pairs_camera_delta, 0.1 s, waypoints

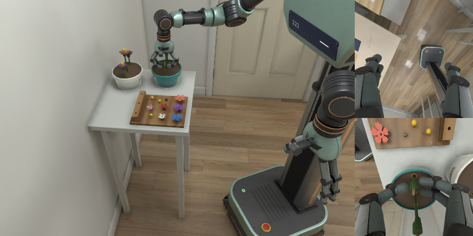R -59 -239 1421, 0 72 69, -99 -8 8, 19, tips 0 -19 130, 12 18 131, -12 18 131. L 308 127 715, 3 72 69, -34 -65 68, 126, tips 0 75 145, 12 -74 147, -12 -74 147. Base. Camera 931, -2 -72 -69

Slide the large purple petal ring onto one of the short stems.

R: position x=-1 y=-8 z=-7 rotation rx=-0.3 ry=+0.3 rz=-0.3 grip=-1 thumb thumb_x=+0 thumb_y=+1 thumb_z=+0 index index_x=+0 index_y=+0 index_z=+0 middle middle_x=+0 middle_y=+0 middle_z=+0 | L: position x=+0 y=+1 z=+0 rotation rx=+0.0 ry=+0.0 rz=+0.0 | base forward=+0 left=+0 turn_left=+0.0
